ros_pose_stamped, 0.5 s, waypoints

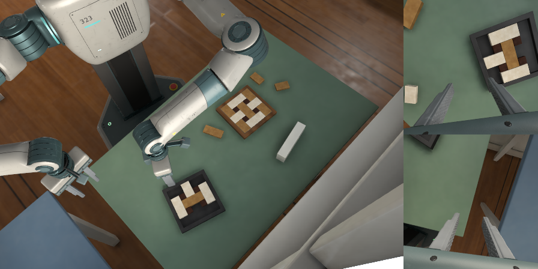R 464 -318 110, 0 0 -100, 32 -95 0, 51. L 542 -85 55, 2 0 -100, 95 -30 2, 78. Base. Camera 951 -109 1096, -40 16 -90, 54 84 -8
right_pose: {position: {x: 0.4642, y: -0.3179, z: 0.1102}, orientation: {x: 0.987, y: 0.160, z: 0.002, w: 0.000}}
right_gripper: {position: 0.0514}
left_pose: {position: {x: 0.5425, y: -0.0846, z: 0.0549}, orientation: {x: 0.806, y: 0.592, z: 0.006, w: 0.005}}
left_gripper: {position: 0.0775}
base: {forward: 0.0000, left: 0.0000, turn_left: 0.000}

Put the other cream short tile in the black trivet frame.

right_pose: {position: {x: 0.4644, y: -0.3179, z: 0.1102}, orientation: {x: 0.987, y: 0.160, z: 0.002, w: 0.001}}
left_pose: {position: {x: 0.3990, y: -0.0449, z: 0.0473}, orientation: {x: 0.877, y: 0.481, z: 0.001, w: 0.000}}
